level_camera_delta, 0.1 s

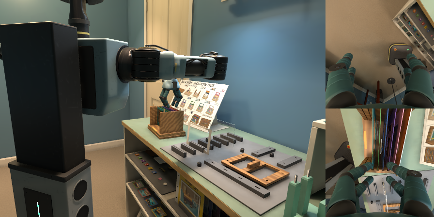R 44 210 1064, 0 100 1, 90 -1 44, 29, tips 19 -22 131, 19 22 131, -19 22 131, -19 -23 131. L -559 70 1183, 0 100 0, 94 0 -34, 112, tips 19 66 131, 19 -66 131, -19 -66 131, -19 66 131. Base. Camera 1203, 0 21 98, 100 -2 0

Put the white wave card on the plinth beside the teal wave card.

R540505439498495500499t500500500i500500500m500500500r500500500 L500500500500500500500 B500500500
